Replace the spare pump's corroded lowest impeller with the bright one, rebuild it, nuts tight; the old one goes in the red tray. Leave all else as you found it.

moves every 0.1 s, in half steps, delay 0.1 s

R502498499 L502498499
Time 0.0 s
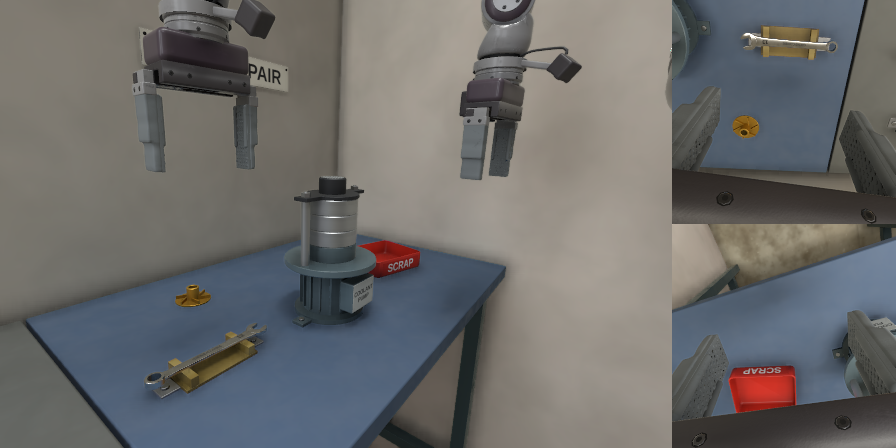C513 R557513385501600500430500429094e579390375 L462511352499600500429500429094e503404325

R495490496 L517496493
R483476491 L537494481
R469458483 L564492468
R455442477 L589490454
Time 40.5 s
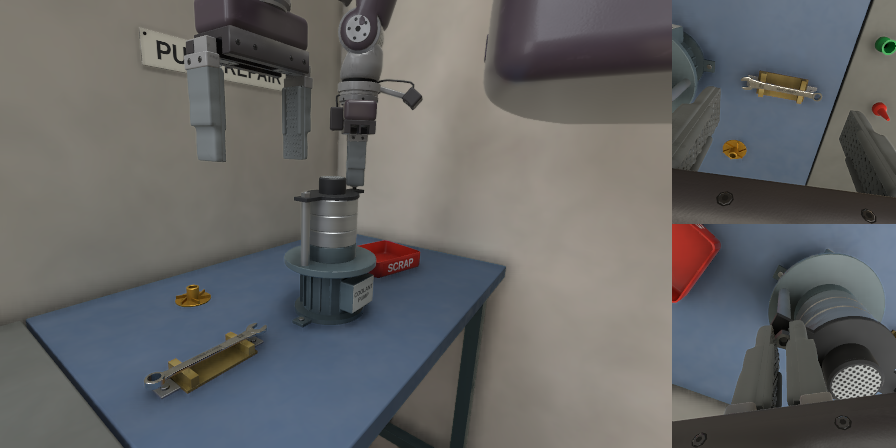C513 R509520402500600500514500401011e538400394 L480507339500600500440500420094e498383329

R502498499501382502500
R502498499501382502500
R502498499500382500500
R501498497502382499500
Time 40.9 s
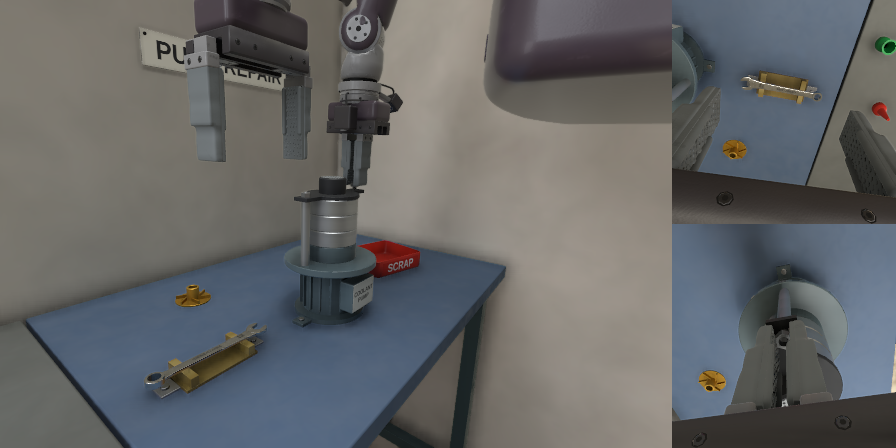C513 R509520402500600500585500448011e539399394 L480507339500600500440500420094e498383328

R501498497503382501500
R502498499500382500500
R502498499500380500500
R502498499500382500500
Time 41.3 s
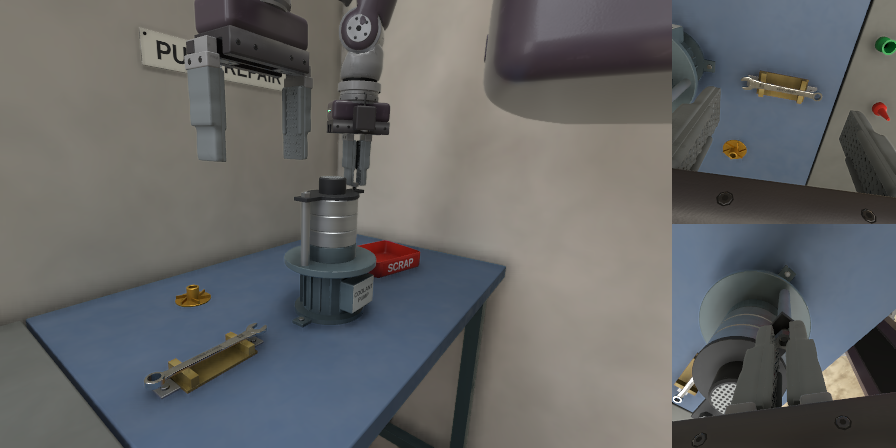C513 R508520402500600500594500533011e538399394 L480507339500600500440500420094e498383329

R502498499500390500500
R502496499500430500500
R502494499
hold
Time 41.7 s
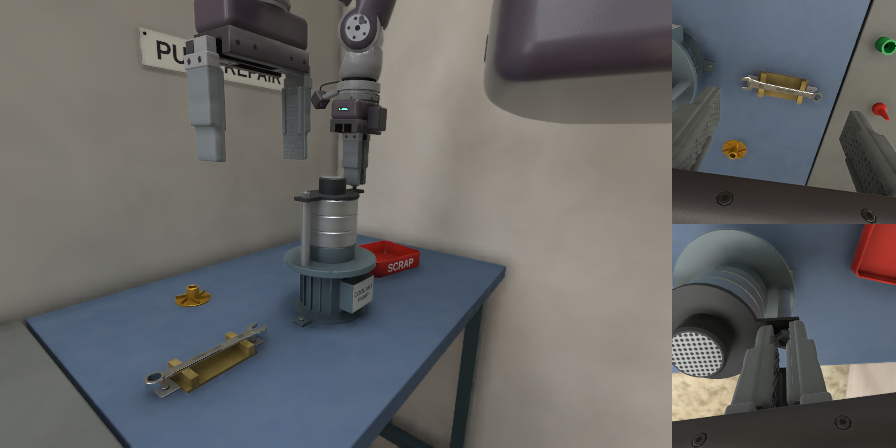C513 R508519402500600500548500588011e538399394 L480507339500600500440500420094e498383328

R503496498500500500500
hold
hold
R503482501500506500500 L505500513500520500460
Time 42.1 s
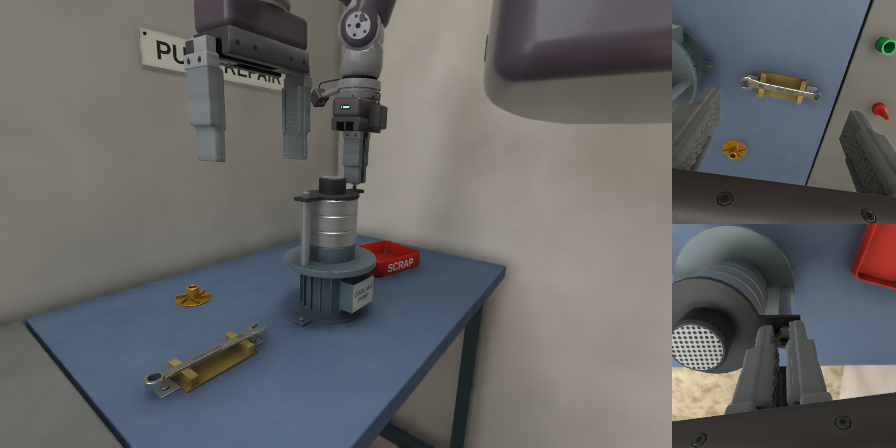C513 R509519401500600500546500589011e539399394 L480507339500600500440500420094e498383328

R506464503500512500500 L509502527500544500460
R522464510500522500500 L513504539500570500460
R540474521500534500500 L514504545500592500488
R562500536500558500500 L514504545502602499500
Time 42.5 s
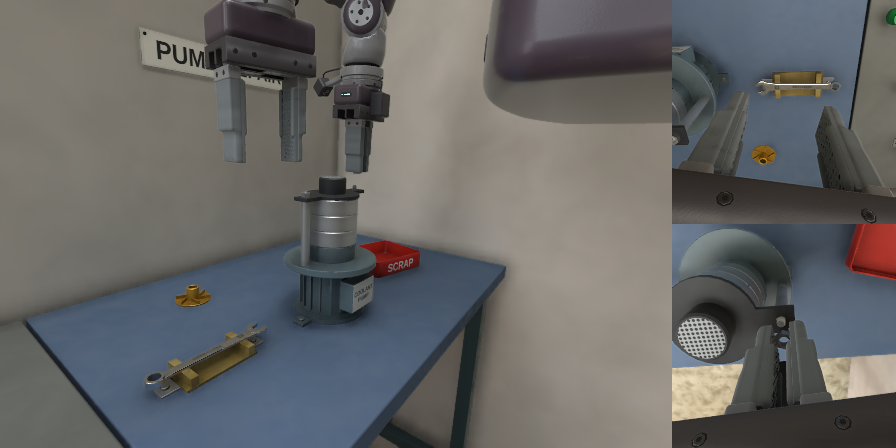C513 R510513402500600500554500584011e543394394 L481507344500600500418500442048e499384332

R579526545500580500500 L515504542502606499500
R580548544500596500500 L513504539503606501500
R577560541500606500500 L512504537503606501500
R569568536500610500500 L511504535500608500500
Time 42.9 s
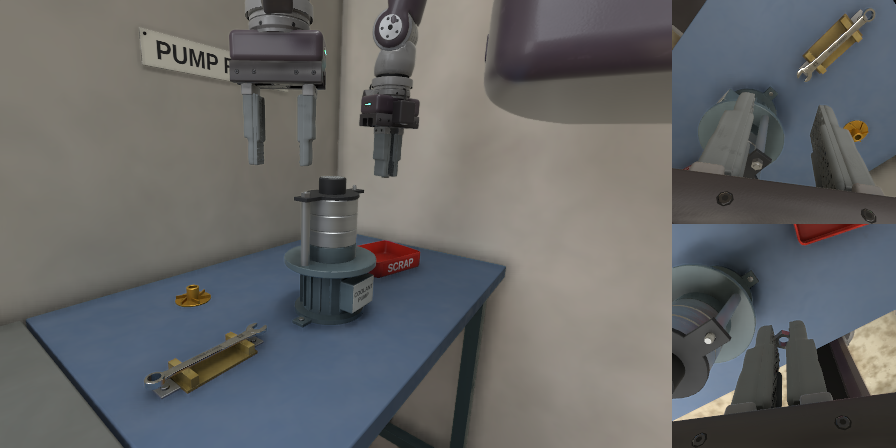C513 R525518411499600499590501543011e547395401 L484509353500600500401500517046e501386338

R562572531500610500500 L511504535500608500500
R555576528500610500500 L511504535502606499500
R551580528500610500500 L511504535502606499500
R549588525500610500500 L513504534502608499500
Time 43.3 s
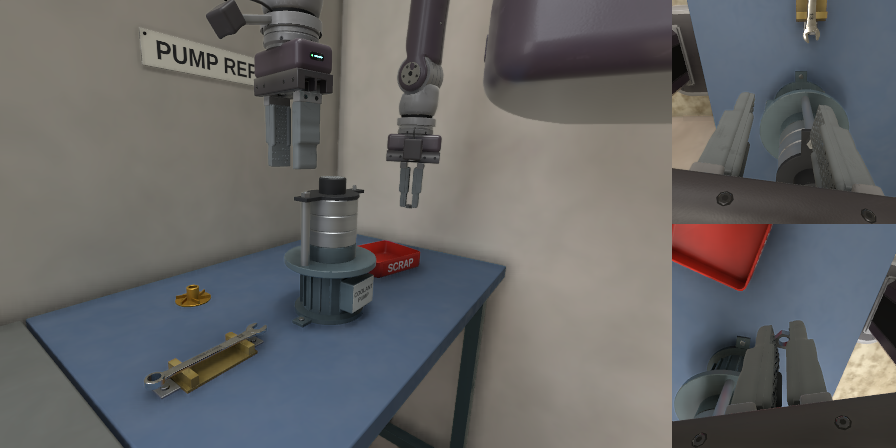C513 R537533418500600499593500463011e548407412 L486510362500600500443500582046e503388343

R543596519501610502500 L512502537502608499500
R534606515503604501500 L512504541502606499500
R525610511500594500500 L511506544502600499500
R516592507500566500500 L511504540502580499500
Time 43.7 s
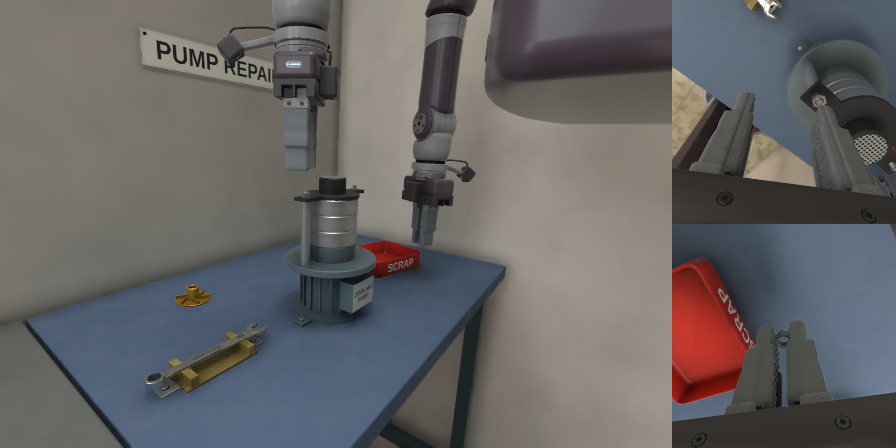C513 R546554423499600500538500407011e554427417 L488511370500600499520500598046e505390348

R506566503501538502500 L511504531503556501500
R502536499503516501500 L506500515503528501500
R501516497 L504500502
R501508497 L501498497500500500500
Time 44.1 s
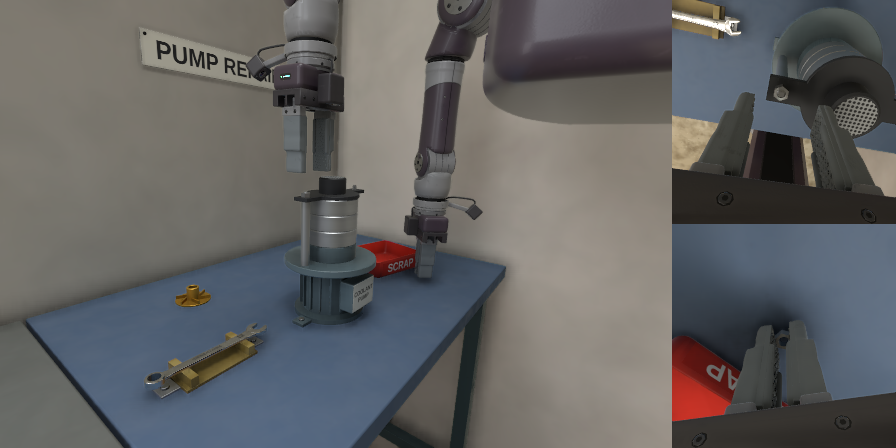C513 R548569424500600500505500400011e555443418 L490512377500600500560500580046e506392352

R501506497
L501498497500500500500
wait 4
L499500498
hold
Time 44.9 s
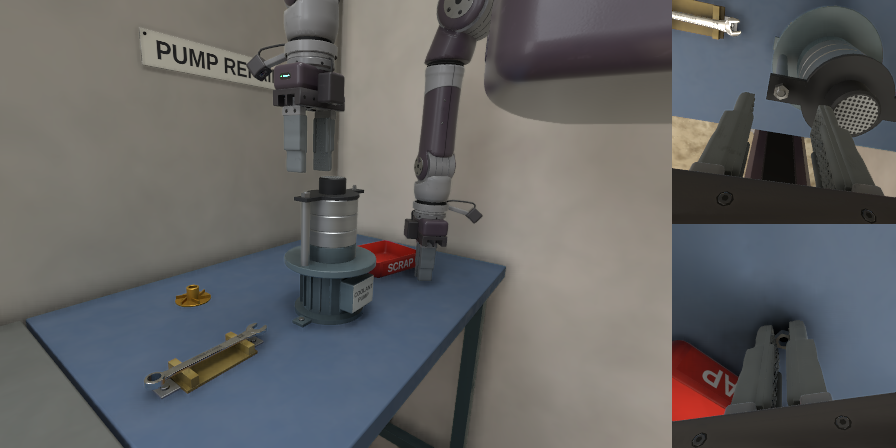C513 R548571424500600500505500400011e555444418 L490512377500600500560500580046e506392352

hold
L501498497
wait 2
R499502498500500500515 L501498497500500500480
hold
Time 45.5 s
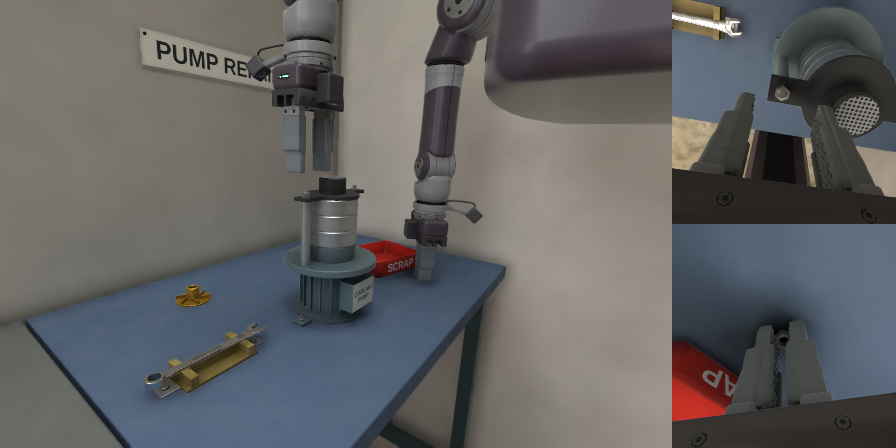C513 R548571424500600500505500400011e555444418 L490512377500600500560500580046e506392352

hold
hold
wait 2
R502498499
R502494499 L500500500
